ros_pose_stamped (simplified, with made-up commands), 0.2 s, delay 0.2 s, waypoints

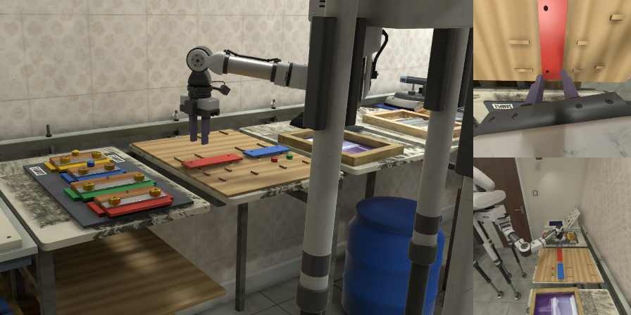R 763 -2 93, 1 0 -100, -97 -24 -1, 33. Base. Camera -467 753 478, 78 -56 -29, -58 -82 3
pose: {position: {x: 0.7634, y: -0.0019, z: 0.0932}, orientation: {x: -0.787, y: 0.617, z: -0.006, w: 0.003}}
gripper: {position: 0.0329}
base: {forward: 0.0000, left: 0.0000, turn_left: 0.000}

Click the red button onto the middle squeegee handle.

pose: {position: {x: 0.7465, y: -0.0586, z: 0.0932}, orientation: {x: -0.781, y: 0.625, z: -0.004, w: 0.003}}
base: {forward: 0.0004, left: -0.0003, turn_left: 0.000}
